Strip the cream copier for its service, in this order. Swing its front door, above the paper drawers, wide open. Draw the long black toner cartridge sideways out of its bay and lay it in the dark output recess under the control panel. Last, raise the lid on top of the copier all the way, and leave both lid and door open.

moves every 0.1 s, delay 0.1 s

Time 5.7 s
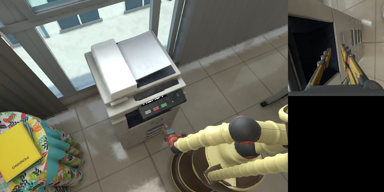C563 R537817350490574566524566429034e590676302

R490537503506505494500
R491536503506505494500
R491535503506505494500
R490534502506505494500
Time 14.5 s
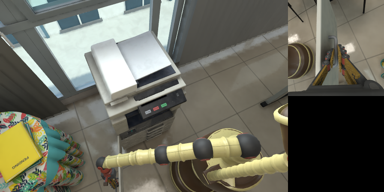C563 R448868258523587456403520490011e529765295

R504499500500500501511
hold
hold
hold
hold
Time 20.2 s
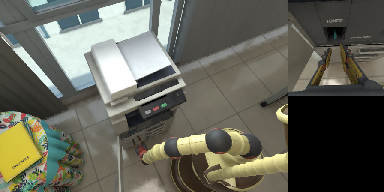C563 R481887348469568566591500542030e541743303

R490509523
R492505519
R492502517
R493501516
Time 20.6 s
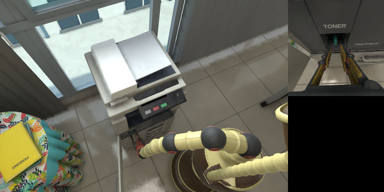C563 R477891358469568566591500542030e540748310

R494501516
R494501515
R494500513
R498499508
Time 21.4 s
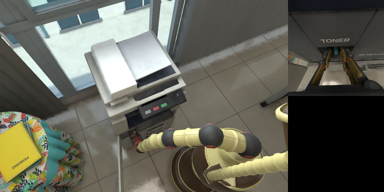C563 R473893366469568566591500542030e540751314

hold
hold
hold
hold
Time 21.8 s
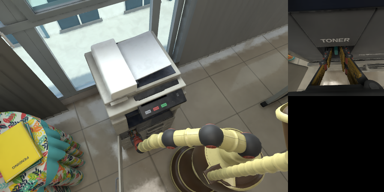C563 R473893366469568566591501542017e540751314

hold
hold
hold
hold
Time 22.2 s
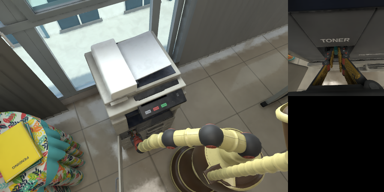C563 R473893366469568566591501542012e540751314

R501498499
R504498492
R508497484
R514497474
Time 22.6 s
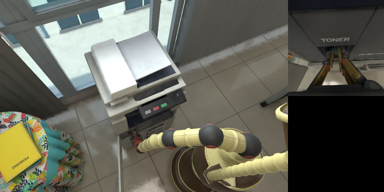C563 R474893364469568566591501542011e540750312

R516497468
R518497463
R518497463
R518497464
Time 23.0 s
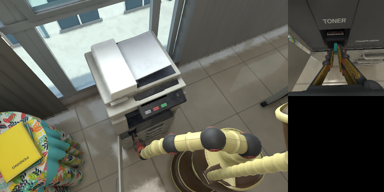C563 R480893350469568566591501542011e541748302

R516497466
R513497473
R509498481501500500540
R505498491501500500540
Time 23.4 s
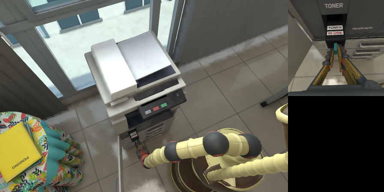C563 R486892337469568566591501542011e542746294

R502498497500500500540
R501497500500500500540
R501498500500500500540
R501498499500499500540
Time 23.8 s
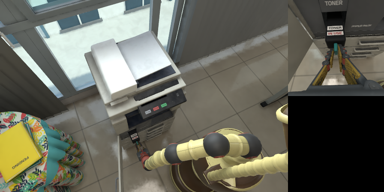C563 R487892336469568566591501542017e542746293

R501498500500500500540
R502498500500500500540
R501499500500500500540
R501499500500500500540
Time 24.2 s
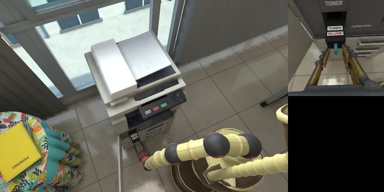C563 R487892336469568566591501542051e542746293

R501498500500500500536
hold
hold
hold
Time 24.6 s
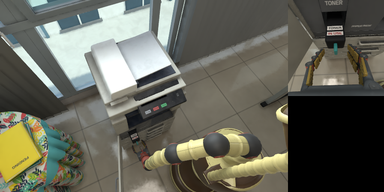C563 R487892336469568566591500542087e542746293

hold
hold
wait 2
R498499506502500501500
R494499513503500501500
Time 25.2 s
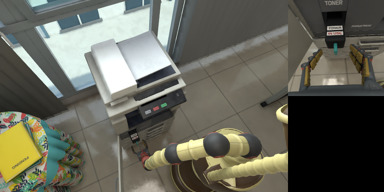C563 R487892337469567567591500542092e542747293

R492500519503500501500
R490499522504500502500
R491501524504500502500
R489500523504499502500
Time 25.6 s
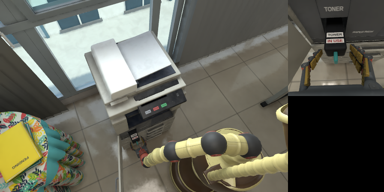C563 R482893346468563570591500542092e542752298

R490500524504499502500
R490500523505500502500
R492500520504500502500
R495500514503500502500
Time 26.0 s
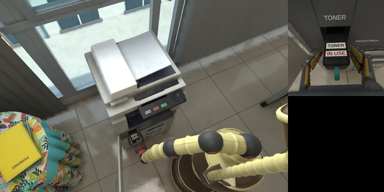C563 R478894356466558574591499542092e542757304

R497498508
hold
hold
R502498499500499500460
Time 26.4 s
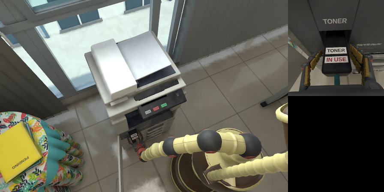C563 R477894358465557575591500542092e542759305

R501498499500500500460
R501498500500500500460
hold
hold
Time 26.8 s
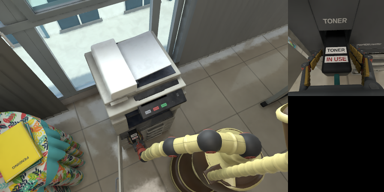C563 R477895358465557574591500543087e542758305

R501498499500500500460
R501498499500500500460
R501498500500500500460
R501498500500500500490
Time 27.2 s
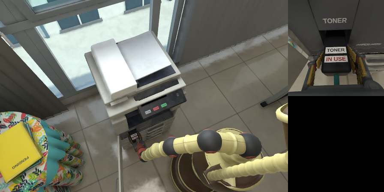C563 R477895358465557574591500543070e542758305

R501498500500500500490
R501498500500500500490
hold
R501497498
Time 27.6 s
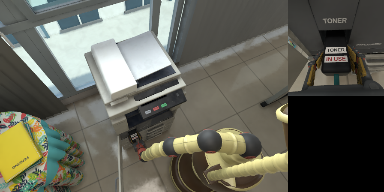C563 R477894358465557574591500543069e542758305

R505494492499500500500
R509490483498500499500
R511484476496500498500
R513478471493500497500
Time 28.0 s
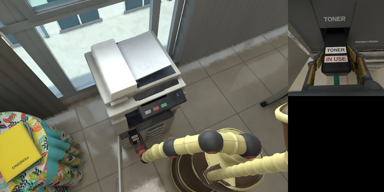C563 R480892351466561572590499543069e542752301

R513474470491500496500
R514473471490501496500
R513472471489501495500
R512471472488500494500
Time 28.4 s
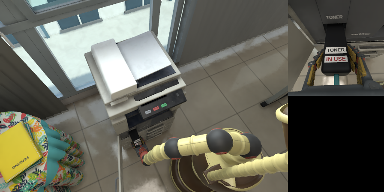C563 R486882339471574561591500542069e542732298

R511469473487500494500
R512469473486500494500
R512468472485500493500
R513467473486501493500
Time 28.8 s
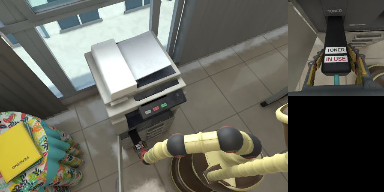C563 R492871327480588543590500543069e542712298

R515463477488501494500
R519458483491500496500
R525454494
R530451503502500501500
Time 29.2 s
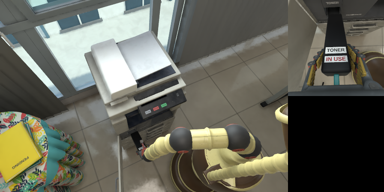C563 R500855320485594529590501543069e546691300

R532450509505500501500
R531450510505500501500
R531451510505500502500
R531452510506500502500
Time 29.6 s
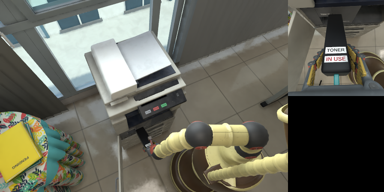C563 R513835324483592535590501543069e561673300

R529453510508501503500
R526457510508501503500
R520466508507500502500
R513476506506500502500
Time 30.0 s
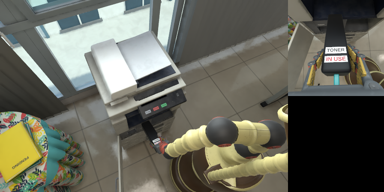C563 R524819327479588543590501543069e576660299

R506487503
R502494501
hold
hold
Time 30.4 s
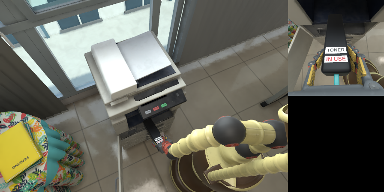C563 R525816328479587545591500542069e578659299

hold
hold
R502496499
R502496499502500501500
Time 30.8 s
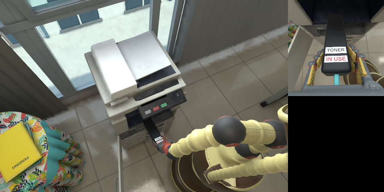C563 R525816328479587545591500542069e578659299

hold
hold
hold
R498502507503500501500
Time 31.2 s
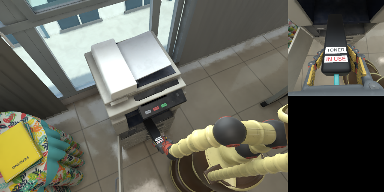C563 R525816328478586546591500543069e579659298

R494508515506500503500
R490516525509500504500
R487521532512500506500
R485524538513500506500
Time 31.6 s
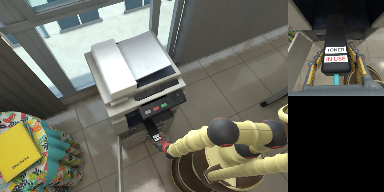C563 R521823338475580555591500542069e574670301

R483524540514500507500
R482523542513500507500
R482522542512500506500
R481518544511500506500
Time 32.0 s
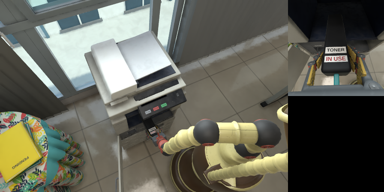C563 R512834356469567568591500542069e565688307

R481515545510500505500
R480512546508500504500
R480508547506500503500
R479504548505500503500
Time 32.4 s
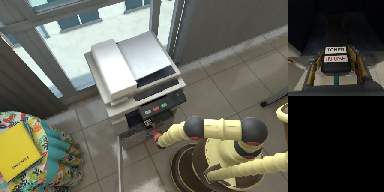C563 R503841376466558574591500542069e560702317

R479501547
R479500545503500502500
R481499541
R486499532
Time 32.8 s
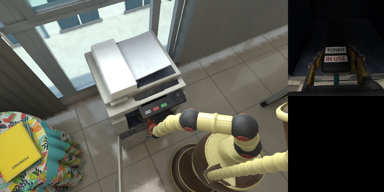C563 R494843395465555576591500542069e558709329

R491499521
R495501512500500500500
R498503506498500499523
R499501503
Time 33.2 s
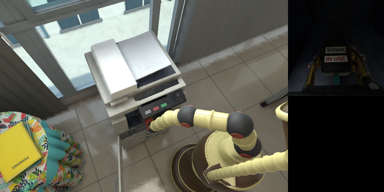C563 R491845401465557574591500542069e557711333

hold
hold
hold
hold
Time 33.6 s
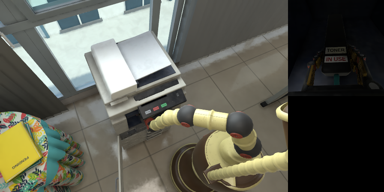C563 R491845402465557575590500543077e557711333

hold
hold
hold
hold
R505498491
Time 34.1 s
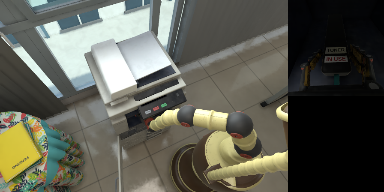C563 R491845402465557575591500543092e557711333

R510497481
R515496470
R518496463
R521497457
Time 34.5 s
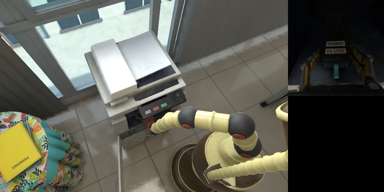C563 R495845392465557574590500543092e558708326

R520495455500499500460
R517489455502496497460
R514483457504493494460
R508477462506490492500
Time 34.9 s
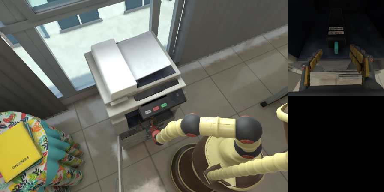C563 R503842373464556574589497546092e560702315

R504474467507487491500
R501472470507486491460
R500470470506487492460
R497465468504488496500
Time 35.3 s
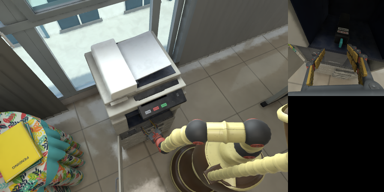C563 R505832359457554572577481561067e563692306

R494461468502491501500
R493467477497497507500
R492476488493502512500
R492483496491506514500
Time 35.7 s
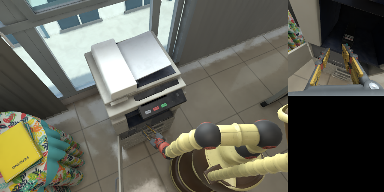C563 R503818347448553567572485568040e570682301

R493485498490507514500
R493486498490507514500
R494486498491507514500
R494485498491507514500
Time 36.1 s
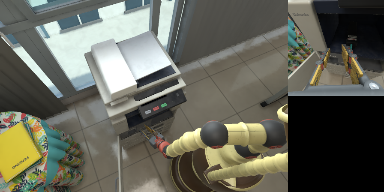C563 R499813346444551565579510561040e575679301

R494486498491507514500
R494486499490507514500
R494486498490506514500
R494486498491506514500
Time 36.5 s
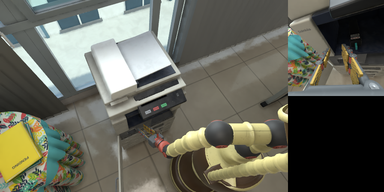C563 R496808346440549564580534549040e579677302

R494486498491507514500
R494486498491507514500
R494486498491507515500
R494486498491507515500
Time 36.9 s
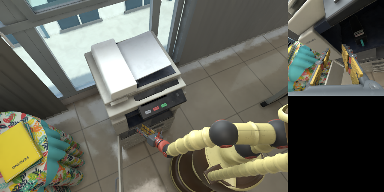C563 R493802345437545563575556535040e583677301

R495486498490507514500
R494485499490507514500
R495486499491507514500
R495487498491507514500
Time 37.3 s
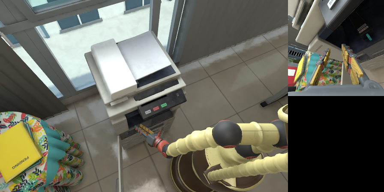C563 R491797345434541564564575518040e585677301

R494486498491506514500
R494486498491506514500
R495486498491507514500
R495486498490507514500
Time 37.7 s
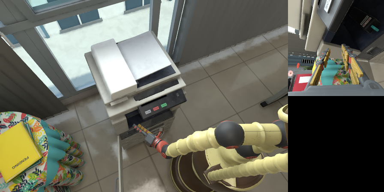C563 R488792344433536565548588501040e588677300

R494486498490507514500
R494485499491507514500
R494484499491507514500
R491479500492508514500
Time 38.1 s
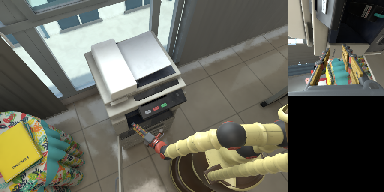C563 R485786343433532567528595484040e589677300

R489473502494509513500
R485462506498508510500
R482454510503508506500
R482452513507507501500
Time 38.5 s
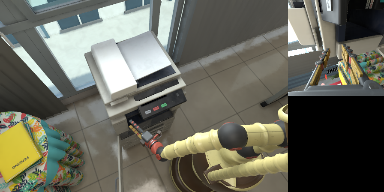C563 R479774345436525573510596475040e589675299

R484458512508506498500
R488466509507505498500
R493476506505503499500
R497486503503501500500
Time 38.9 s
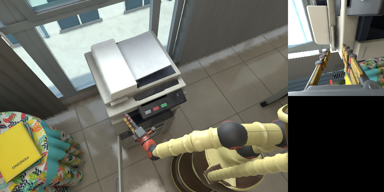C563 R472758350443519580510598484040e586671299

hold
hold
hold
hold
R499500506500502500500
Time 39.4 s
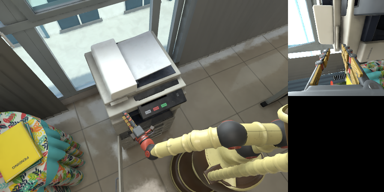C563 R472756351443517581510598485040e586671299

R495502515500505500500
R491505525501508500500
R488507530501509500500
R489506529500508500500
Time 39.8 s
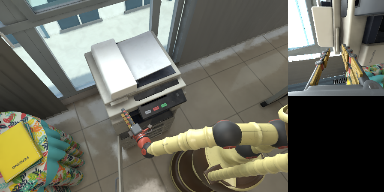C563 R468758358451517585509599485040e578676301

R492503524500506500500
R495500518500504500500
R496499515
R495498515500501500500
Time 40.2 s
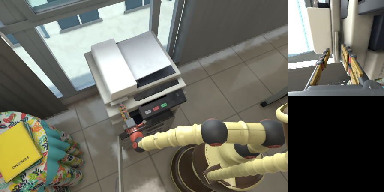C563 R464761368458517589508598484040e572679304

R494500514
R494500513
R496498512
R499493507
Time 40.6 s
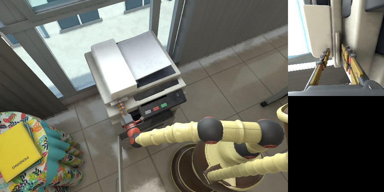C563 R461761375459518589508598484040e569681307

R501487502
R501481499
R501474500
R501463500500500500500
